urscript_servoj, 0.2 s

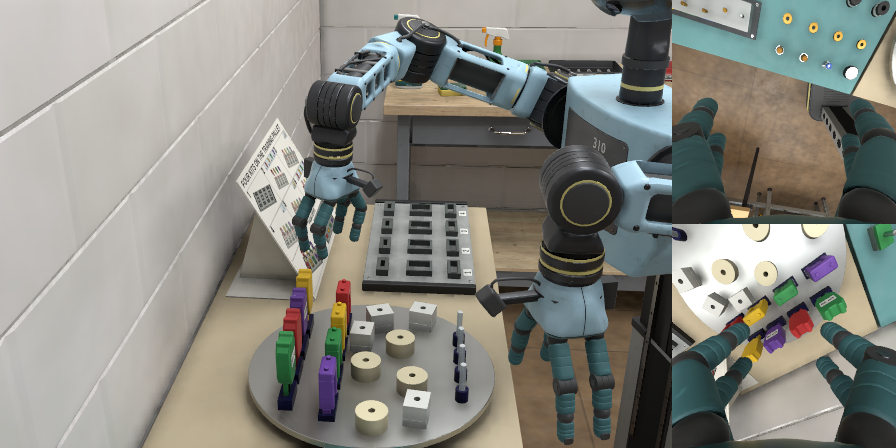R joints 113 18 -107 81 110 -86 18, 514 -61 287, 4 -5 -100, 76 65 0, 61, tips 19 -37 131, 19 40 131, -19 40 131, -19 -40 131. L joints 25 110 -13 111 -68 96 -75, 358 442 338, 0 0 -100, 0 -100 0, 112, tips 19 66 131, 19 -66 131, -19 -66 131, -19 66 131. Torso joints 798. Base. Camera 688 1088 843, -14 -90 -42, -99 16 -2
servoj([1.9717, 0.3169, -1.8696, 1.4089, 1.9143, -1.4949, 0.3091]) # right
rq_move(116) # right
set_thumb([0.019, -0.037, 0.131]) # right
set_index([0.019, 0.040, 0.131]) # right
set_middle([-0.019, 0.040, 0.131]) # right
set_ring([-0.019, -0.040, 0.131]) # right
servoj([0.4389, 1.9179, -0.2263, 1.9333, -1.1923, 1.6694, -1.3039]) # left
rq_move(0) # left
set_thumb([0.019, 0.066, 0.131]) # left
set_index([0.019, -0.066, 0.131]) # left
set_middle([-0.019, -0.066, 0.131]) # left
set_ring([-0.019, 0.066, 0.131]) # left
set_torso([0.798])
set_base([0.000, 0.000, 0.0000])

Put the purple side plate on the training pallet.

servoj([1.9197, 0.3526, -1.9608, 1.3951, 1.8632, -1.4355, 0.6461]) # right
rq_move(142) # right
set_thumb([0.019, -0.033, 0.131]) # right
set_index([0.019, 0.033, 0.131]) # right
set_middle([-0.019, 0.033, 0.131]) # right
set_ring([-0.019, -0.033, 0.131]) # right
servoj([0.4377, 1.9176, -0.2253, 1.9335, -1.1927, 1.6697, -1.3036]) # left
set_base([0.000, 0.000, 0.0002])
